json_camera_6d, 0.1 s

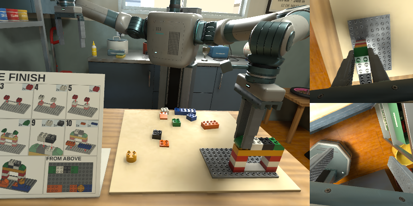R -408 -292 953, -5 92 39, -90 -22 39, 128. L 237 98 522, -5 92 40, -6 -40 92, 30. Base. Camera 399, 5 -92 -39
{"right": {"position": [-0.408, -0.292, 0.953], "rotation": [-0.439, 0.334, -0.834, -0.897, -0.216, 0.385], "gripper": 0.128}, "left": {"position": [0.237, 0.098, 0.522], "rotation": [-0.996, -0.024, -0.080, -0.064, -0.398, 0.915], "gripper": 0.030}, "base": [0.000, 0.000, 0.000]}

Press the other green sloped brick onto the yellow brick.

{"right": {"position": [-0.408, -0.292, 0.953], "rotation": [-0.439, 0.333, -0.835, -0.897, -0.216, 0.385], "gripper": 0.128}, "left": {"position": [0.239, 0.101, 0.524], "rotation": [-0.996, -0.024, -0.081, -0.064, -0.398, 0.915], "gripper": 0.018}, "base": [0.000, 0.000, 0.000]}
